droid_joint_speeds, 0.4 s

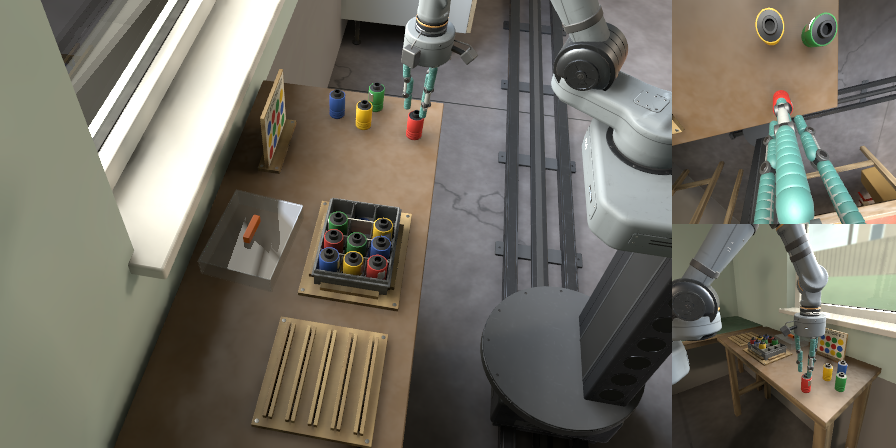R joints 33 -12 28 123 -8 33 -59, 485 -194 93, 1 0 -100, 50 -87 0, 34. Torso joints 740. Base. Camera 473 953 1046, 11 -63 -77, -98 -18 1

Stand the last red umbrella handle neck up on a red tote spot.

[0.00, 0.00, 0.12, 0.02, 0.05, -0.16, 0.03, 0.78, 0.000, 0.000, 0.000, 0.000]
